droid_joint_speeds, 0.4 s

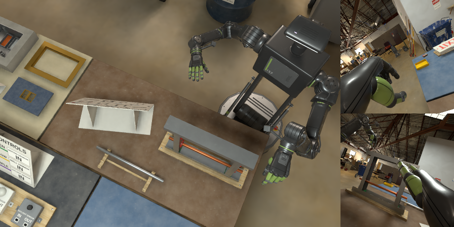R joints -31 33 45 124 124 -59 -47, 330 -304 200, 45 67 -58, 59 27 76, 30, tips 56 104 74, 27 144 97, 4 154 102, -17 145 97, -39 121 88. L joints 78 19 -24 92 11 -101 36, 628 233 446, 49 4 -87, -82 -32 -47, 20, tips 15 -22 124, 15 -71 126, 6 -44 74, -10 -41 66, -22 -39 59. Torso joints 422. Base. Camera 1045 96 1710, -28 -25 -93, -66 75 0

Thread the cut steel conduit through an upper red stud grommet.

[0.00, 0.01, 0.00, 0.00, 0.00, 0.00, 0.01, 0.69, 0.000, 0.000, 0.000, 0.000, 0.000, 0.000, 0.000, 0.000, 0.000, 0.000, 0.000, 0.000, 0.000, 0.000, 0.000, 0.00, 0.00, 0.00, 0.00, 0.00, 0.00, 0.00, 0.79, 0.000, 0.000, 0.000, 0.000, 0.000, 0.000, 0.000, 0.000, 0.000, 0.000, 0.000, 0.000, 0.000, 0.000, 0.000, 0.000, 0.055, -0.204, 0.004]
